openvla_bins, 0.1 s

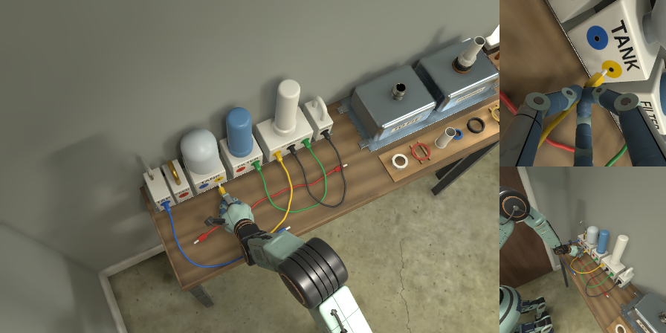R -71 102 1421, -36 -43 83, 63 -77 -12, 0, tips 0 -8 147, 4 3 144, -9 7 148. Base. Camera 1414, -1 -36 -93

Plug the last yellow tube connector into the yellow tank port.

128 128 128 128 128 128 0 128 128 128 128 128 128 128 128 128 128 128 128
